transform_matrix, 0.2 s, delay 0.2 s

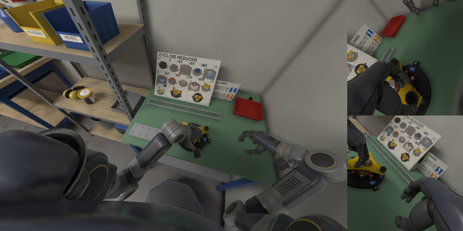R 389 -241 127, 4 26 -97, 86 48 16, 36, tips 15 21 124, 23 73 125, 6 72 125, -10 40 66, -22 39 59. L 365 -7 79, -1 0 -100, -79 61 1, 43, tips 16 -14 125, 24 -72 125, 6 -72 125, -10 -40 66, -21 -39 59. Base. Head 16 54. Camera 101 20 643, 57 16 -81, 28 -96 0
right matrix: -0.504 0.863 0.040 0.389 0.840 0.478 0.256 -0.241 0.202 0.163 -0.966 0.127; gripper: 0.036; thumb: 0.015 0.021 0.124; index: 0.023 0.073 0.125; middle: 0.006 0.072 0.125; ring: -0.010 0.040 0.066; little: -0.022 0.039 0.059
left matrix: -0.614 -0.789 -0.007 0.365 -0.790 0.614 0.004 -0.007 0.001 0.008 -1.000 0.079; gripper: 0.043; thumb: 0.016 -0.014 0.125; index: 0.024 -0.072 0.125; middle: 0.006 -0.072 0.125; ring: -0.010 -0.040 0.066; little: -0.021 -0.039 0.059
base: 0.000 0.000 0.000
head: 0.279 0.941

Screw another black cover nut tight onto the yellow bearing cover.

right matrix: -0.503 0.863 0.039 0.389 0.840 0.478 0.256 -0.240 0.202 0.162 -0.966 0.127; thumb: 0.014 0.021 0.124; middle: 0.006 0.073 0.125; ring: -0.010 0.040 0.065; little: -0.021 0.039 0.059
left matrix: -0.612 -0.791 -0.003 0.384 -0.791 0.612 0.002 -0.017 0.000 0.004 -1.000 0.079; gripper: 0.030; thumb: 0.015 -0.027 0.124; middle: 0.006 -0.071 0.125
